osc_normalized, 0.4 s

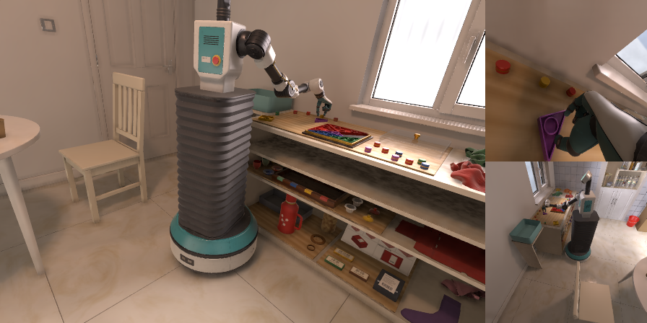R 657 -413 865, 1 -1 -100, 81 -59 1, 25, tips 15 19 124, 15 75 126, 7 44 74, -10 40 66, -21 39 59. Base. Camera -1129 -728 1215, 82 41 -40, 47 -88 7

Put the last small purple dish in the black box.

[-0.003, 0.004, -0.012, 0.000, 0.000, -0.004, 0.48, 0.000, 0.000, 0.000, 0.000, 0.000, 0.000, 0.000, 0.000, 0.000, 0.000, 0.000, 0.000, 0.000, 0.000, 0.000, 0.000, 0.000, 0.000]
